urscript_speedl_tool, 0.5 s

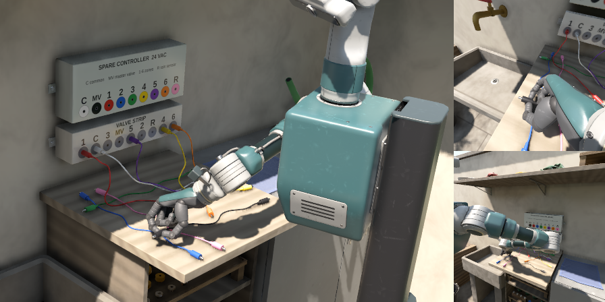R -76 843 1496, -28 89 -37, -80 1 61, 1, tips 18 36 105, 19 59 107, 6 45 63, -10 43 56, -22 42 51. Base. Camera 864, 3 38 92, 100 -9 0

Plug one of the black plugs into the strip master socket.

speedl(in_tool([0.018, 0.101, -0.204, -0.37, 0.00, 0.66]), a=5)
rq_move(255)
set_thumb([-0.001, 0.000, 0.001])
set_index([-0.001, 0.001, 0.002])
set_middle([0.000, 0.000, 0.000])
set_ring([0.000, 0.002, -0.003])
set_little([0.000, 0.000, 0.000])
set_base([0.000, 0.000, 0.000])
